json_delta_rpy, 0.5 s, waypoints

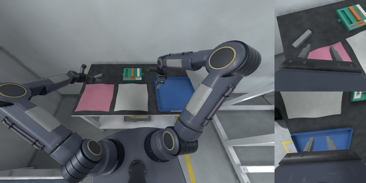R 463 -250 901, 0 0 -100, 98 -18 0, 42. L 649 258 860, 55 -39 -74, -58 -82 0, 67. Base. Camera 43 -12 1474, 55 -9 -83, -17 -99 0

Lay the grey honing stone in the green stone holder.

{"right": {"position": {"x": 0.3, "y": 0.1, "z": -0.1}}, "left": {"position": {"x": 99.6, "y": 45.9, "z": -31.7}, "rotation": {"roll": 0.0, "pitch": 0.1, "yaw": -0.5}}}
